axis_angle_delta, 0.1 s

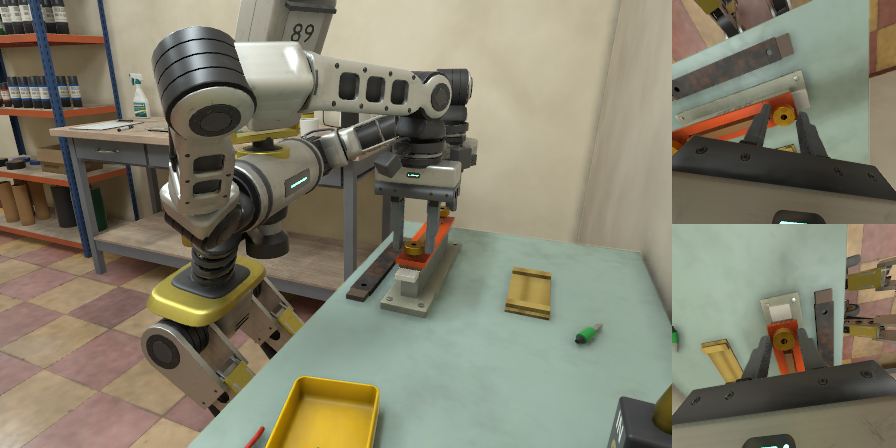R 368 -161 947, 0 0 -100, -100 7 0, 37. L 386 29 947, 0 0 -100, 61 79 0, 37. Base. Camera 466 -777 1197, -32 89 -34, 94 33 -1

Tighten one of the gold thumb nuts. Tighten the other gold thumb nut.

right position: 0.0 0.0 0.0; rotation: -0.33 -0.40 -0.86 0.1
left position: 0.0 0.0 0.0; rotation: -0.14 0.05 -0.99 0.2
base: 0.0 0.0 0.0
